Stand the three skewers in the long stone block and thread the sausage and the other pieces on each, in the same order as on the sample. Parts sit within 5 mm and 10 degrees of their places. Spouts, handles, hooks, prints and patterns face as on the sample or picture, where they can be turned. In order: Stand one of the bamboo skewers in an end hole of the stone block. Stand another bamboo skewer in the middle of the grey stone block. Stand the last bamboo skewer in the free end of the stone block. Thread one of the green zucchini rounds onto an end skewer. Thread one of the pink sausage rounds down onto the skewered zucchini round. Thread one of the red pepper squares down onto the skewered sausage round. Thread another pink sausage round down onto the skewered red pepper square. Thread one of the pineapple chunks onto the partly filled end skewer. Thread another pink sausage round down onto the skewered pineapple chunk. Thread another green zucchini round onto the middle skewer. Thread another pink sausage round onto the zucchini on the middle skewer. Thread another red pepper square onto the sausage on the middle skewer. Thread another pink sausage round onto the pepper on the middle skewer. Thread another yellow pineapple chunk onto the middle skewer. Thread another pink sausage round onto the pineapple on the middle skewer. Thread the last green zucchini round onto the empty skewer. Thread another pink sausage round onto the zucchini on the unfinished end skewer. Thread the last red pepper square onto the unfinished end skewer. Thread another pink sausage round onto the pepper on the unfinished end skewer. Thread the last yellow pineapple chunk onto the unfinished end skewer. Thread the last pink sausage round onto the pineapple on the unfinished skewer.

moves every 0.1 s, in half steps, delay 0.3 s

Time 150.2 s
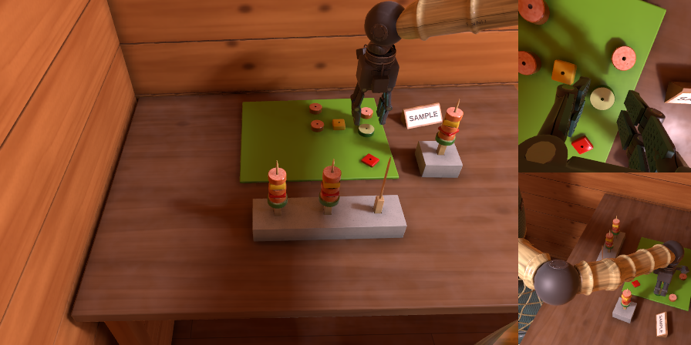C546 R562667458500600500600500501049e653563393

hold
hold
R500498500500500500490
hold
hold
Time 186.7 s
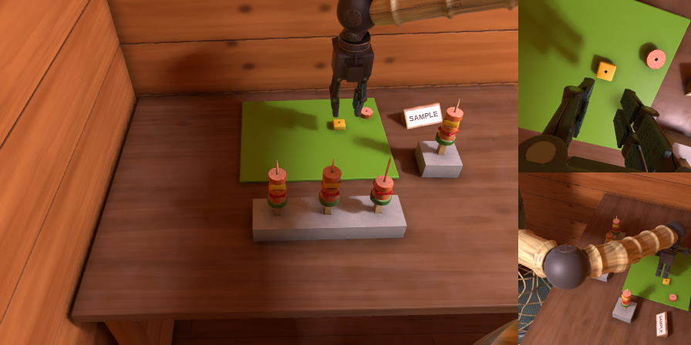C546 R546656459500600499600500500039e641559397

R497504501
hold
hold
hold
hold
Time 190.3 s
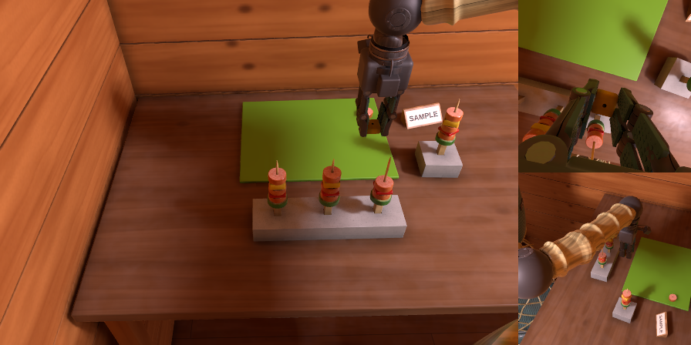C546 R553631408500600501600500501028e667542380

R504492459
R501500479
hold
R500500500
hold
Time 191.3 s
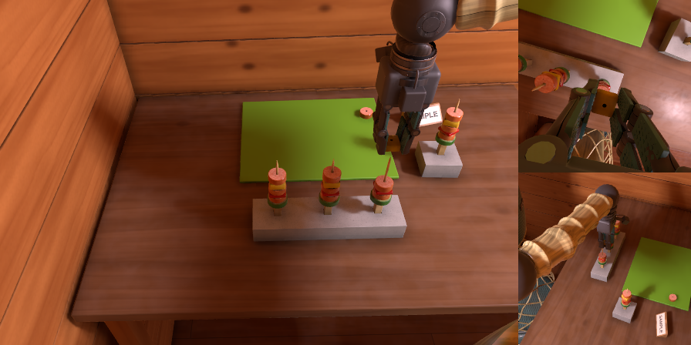C546 R555625391500600500600500501028e672540376

R499508491
R499512497
R500514500
R500518500
R498532499
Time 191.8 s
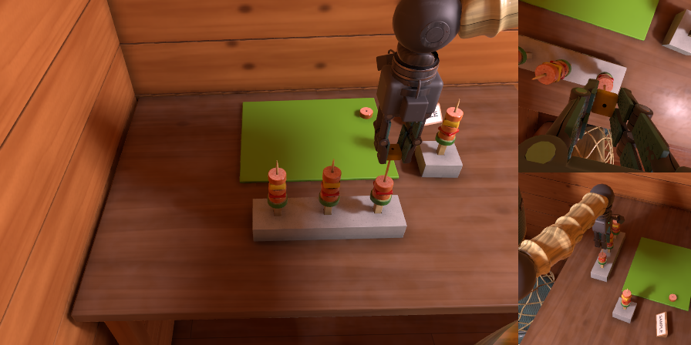C546 R555627387500600500600500501028e671540376

R498550499
R500560500
R500560500
R500548500
R501532498500500500510
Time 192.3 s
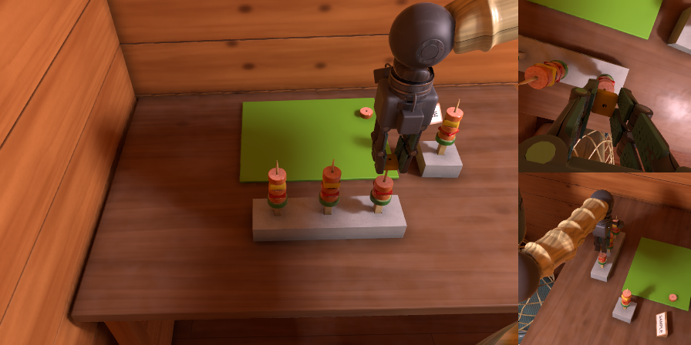C546 R555635387500600500600500501028e670543379

R501516498500500500509
hold
hold
R498498499
hold
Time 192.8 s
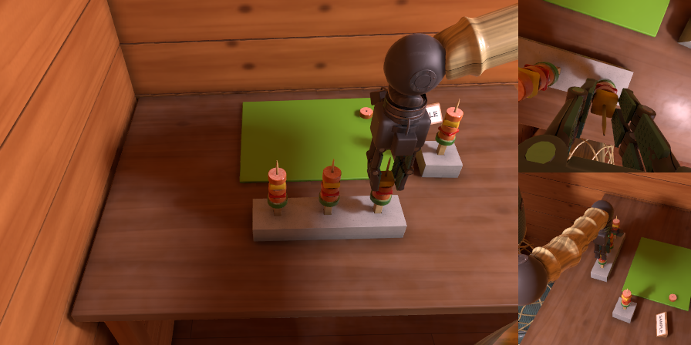C546 R555644387500600500600500501037e668546381

hold
hold
R498494529500500500506
R500490559
R502496584e498514506
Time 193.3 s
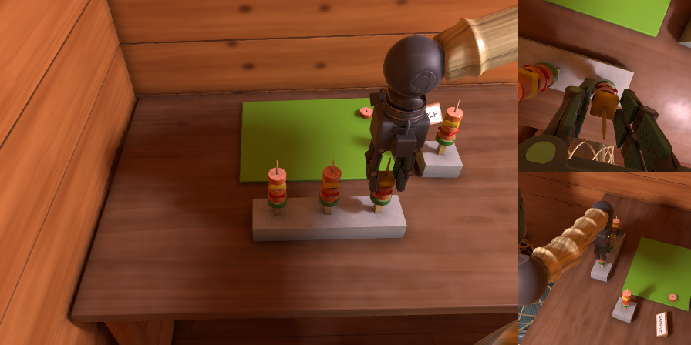C546 R555644387500600500600500501037e668546381

R505504598
R510512603
R510516601
R510518601
R511518604
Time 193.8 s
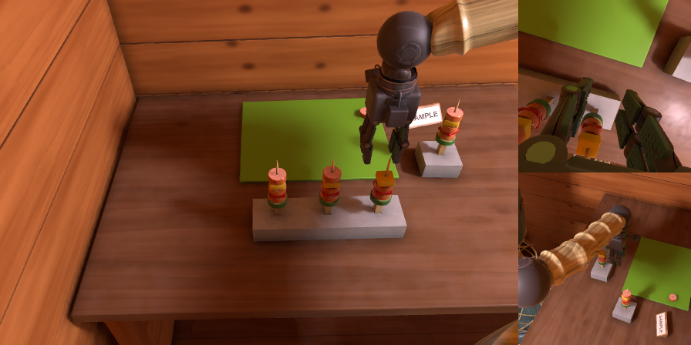C546 R557644410500600499600500501043e667549382

R511518604
R512520602
R511520604
R511520604
R512520602
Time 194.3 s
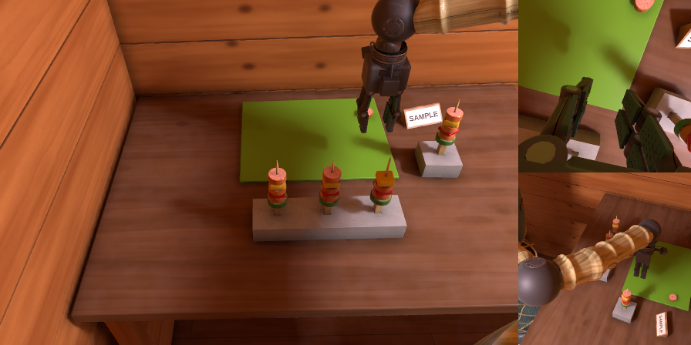C546 R560650438500600499600500501043e661553387

R510520601
R509520593
R508520579
R508522556
R502520529
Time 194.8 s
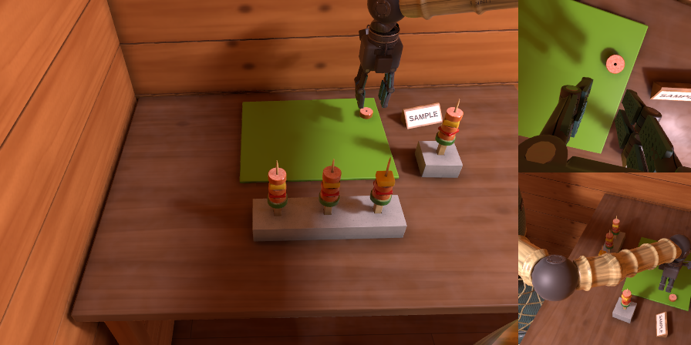C546 R564656466500600499600500501043e651559393

R500512511
hold
R498498499
hold
hold
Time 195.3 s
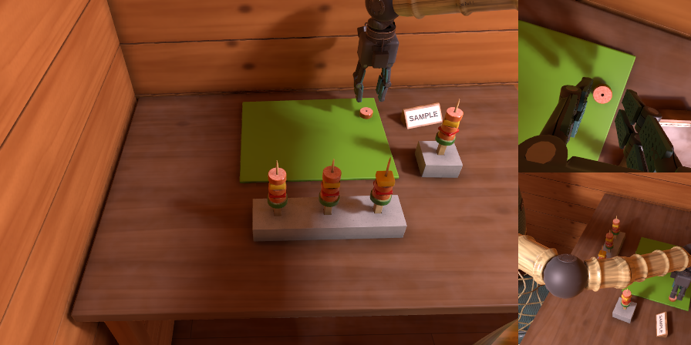C546 R565660475500600500600500501043e647563396

hold
R499518497
R499538497
R498550499
R499548502
R500536500
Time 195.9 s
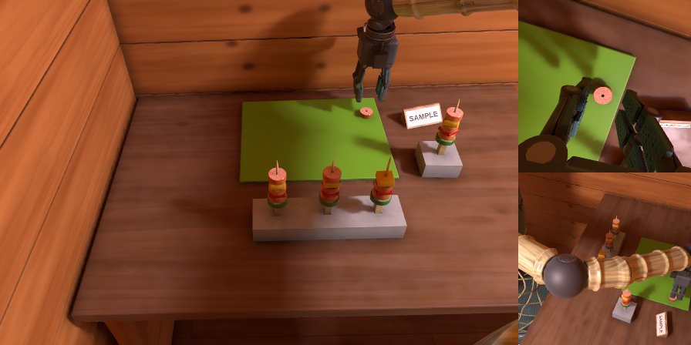C546 R565663474500600500600500501043e646565396

R498522499
R499510497
hold
hold
R500498500500500500489
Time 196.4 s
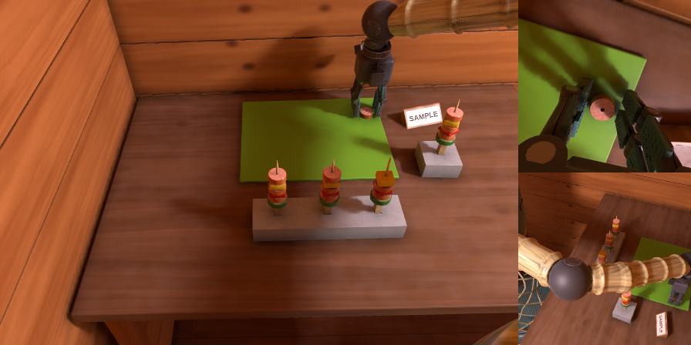C546 R564673474500600500600500501043e645569398

hold
hold
hold
R499496497
R499478497
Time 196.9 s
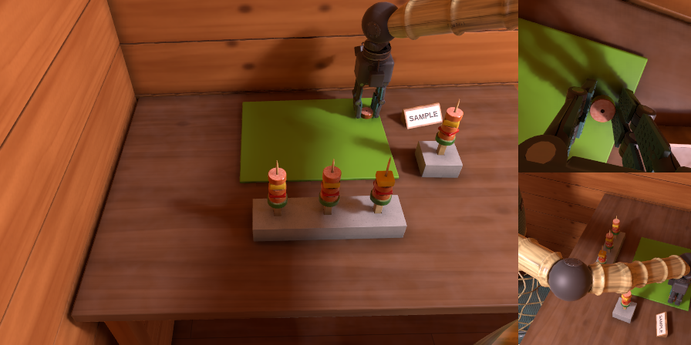C546 R565673475500600500600500501033e645569397

R498456493
R496440471
R494436447
R492438427
R491444414
R488448409
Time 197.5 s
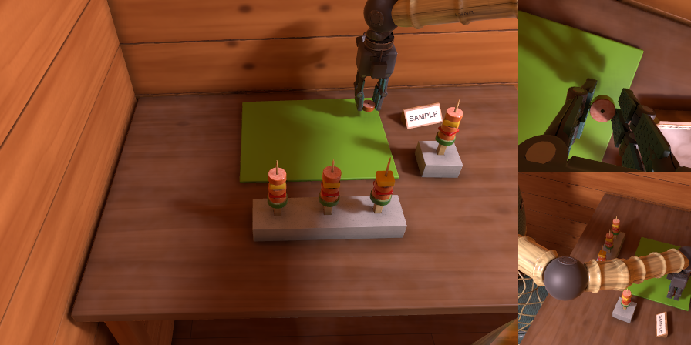C546 R564661468500600500600500501033e650562394

R489450407
R489450407
R487452406
R488454404
R488454404e529482479
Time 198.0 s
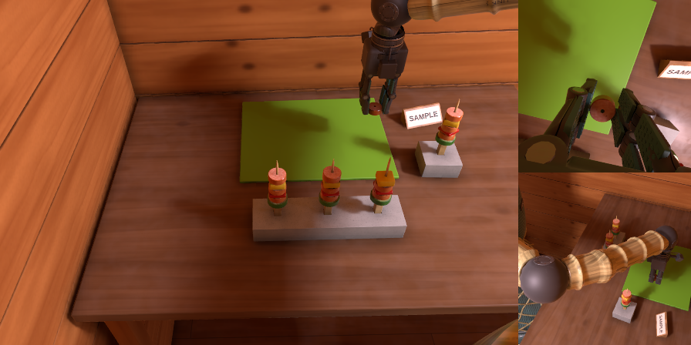C546 R561647444500600501600500501033e661552387

R488454404
R490456405
R488456404
R488458404
R490462411
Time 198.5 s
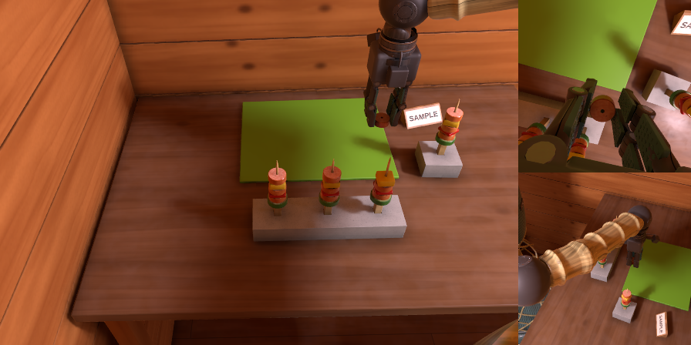C546 R558634418500600501600500501033e669546380

R490470422
R491484442
R493494461
R497500480
hold
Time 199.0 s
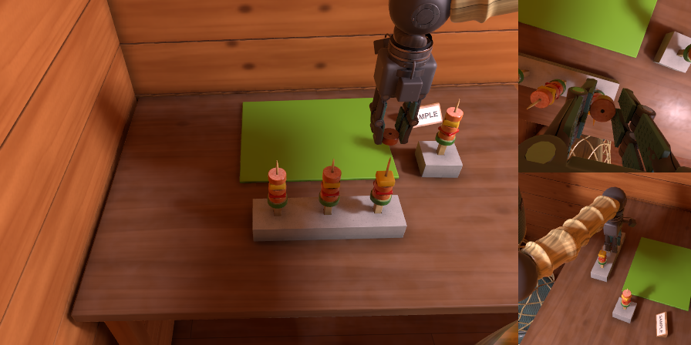C546 R556625396500600501600500501033e671540376

hold
hold
R498500487
R498502476
R499502478
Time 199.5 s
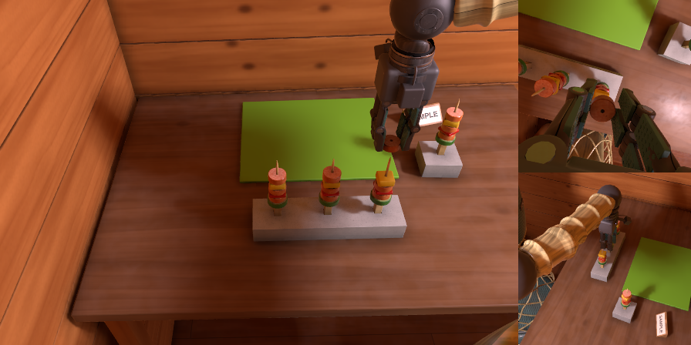C546 R555625393500600500600500501033e671540376

R499502485
R499508491
R499512497
R498520499
R498526499500500500506
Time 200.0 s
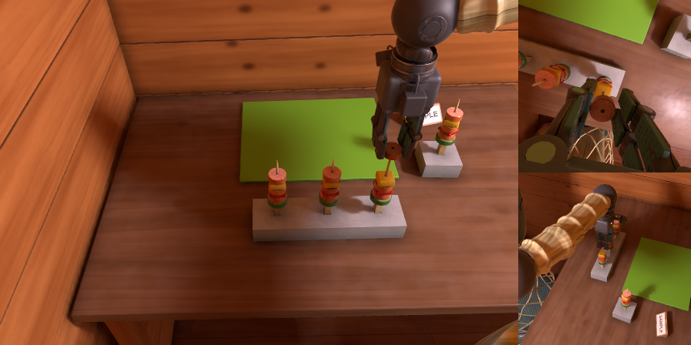C546 R555626389500600500600500501033e671540376

R500518500
R500506500
hold
R499494497
R499472491
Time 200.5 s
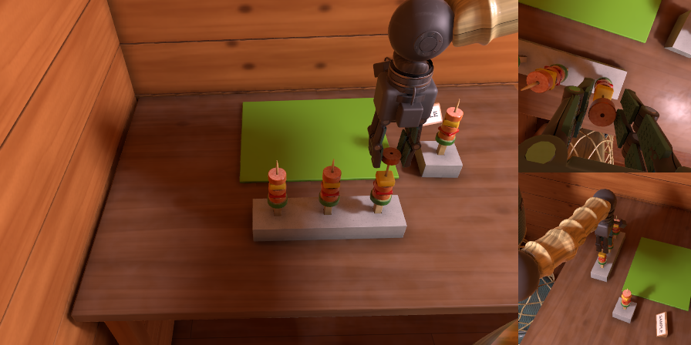C546 R555631389500600500600500501039e670541377

R499454485
R500466489
R499490496
hold
R499504502500500500477
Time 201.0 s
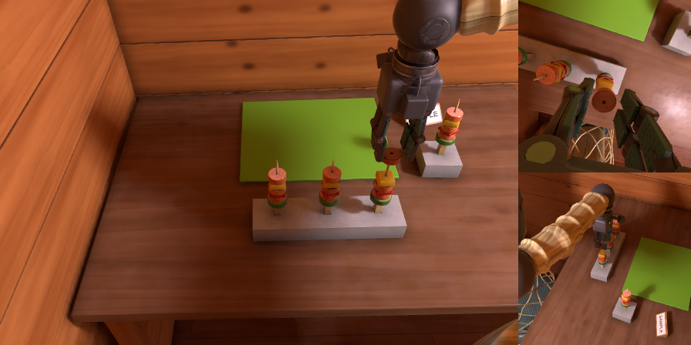C546 R555624387500600500600500501039e672538375

hold
R499498497
hold
hold
hold
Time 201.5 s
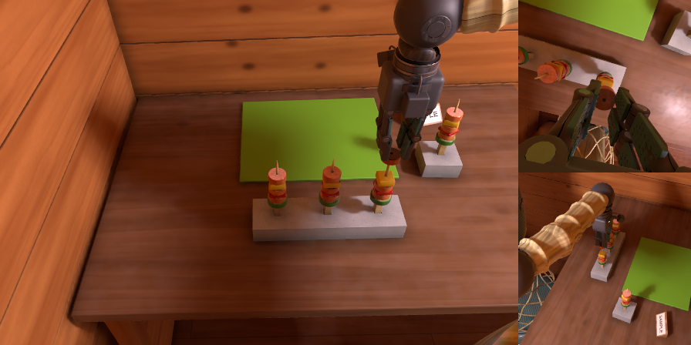C546 R555624387500600500600500501016e672538375

R500522500
R498544499e495522513
R498552499
R500554500
R500544500
R501530498
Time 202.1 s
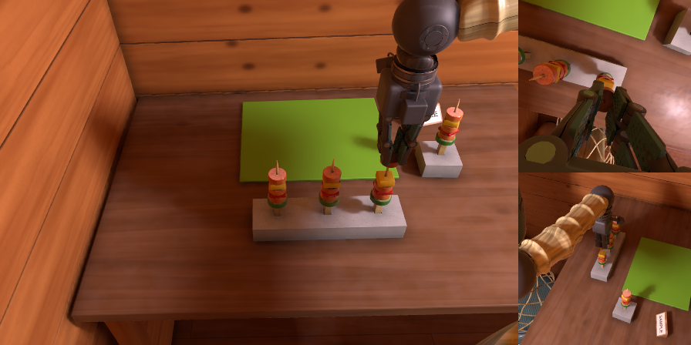C546 R555630387500600500600500501016e671542377

R501516498
hold
hold
R499502497
R499492491500500500540
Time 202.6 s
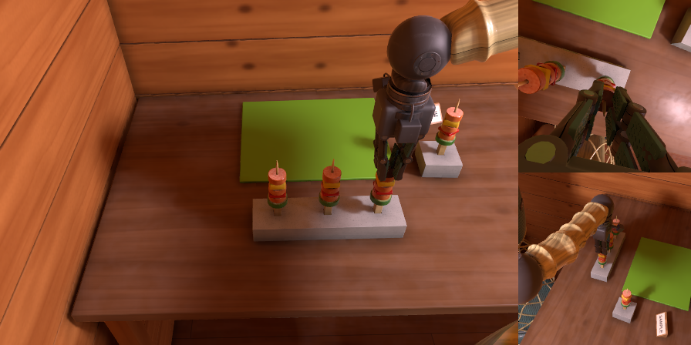C546 R555637387500600500600500501016e670544379

R501482475500500500540
R499472455500500500540
R498462440500500500526
R499450432
R499436432
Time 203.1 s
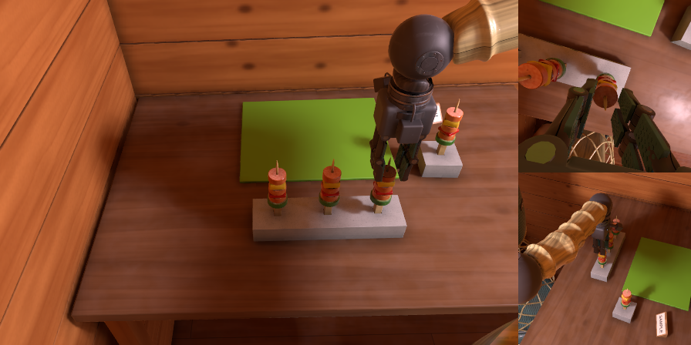C546 R555634383500600500600500501054e671542377

R501428439
R499432449
R500446460
R499472472
R499496485
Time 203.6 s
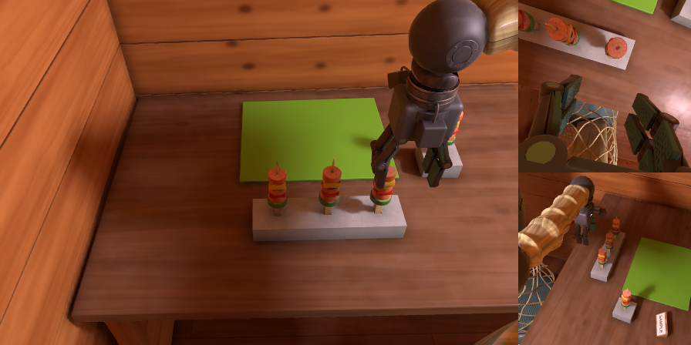C546 R555618366500600501600500501070e673532371

R500502494
hold
hold
hold
hold
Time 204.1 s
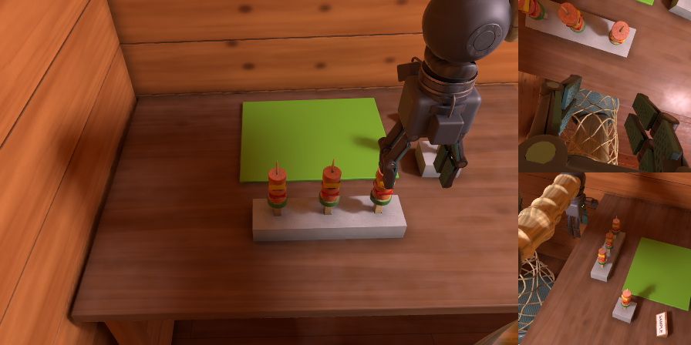C546 R556614361500600500600500501070e673530370

hold
R498500499
hold
hold
hold
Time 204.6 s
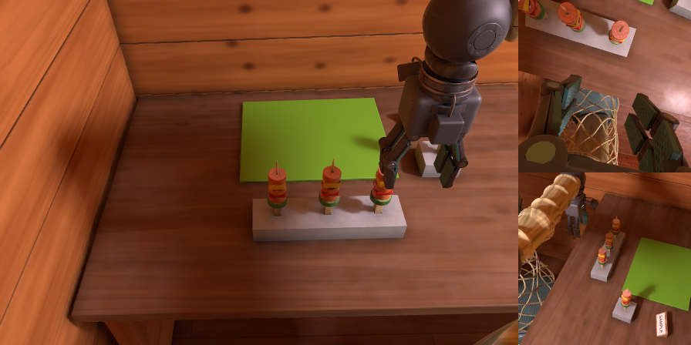C546 R556614361500600500600500501070e673530370

hold
hold
hold
hold
hold
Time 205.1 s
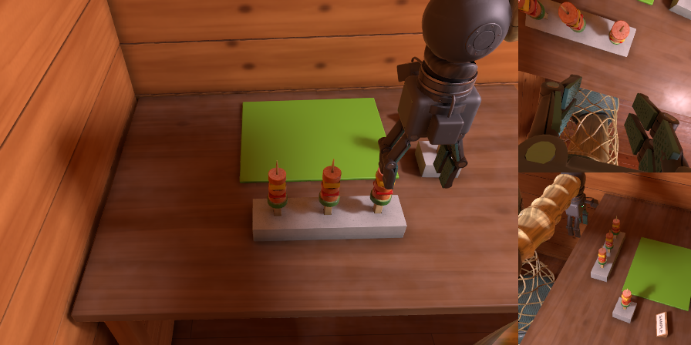C546 R556614361500600500600500501070e673530370

done
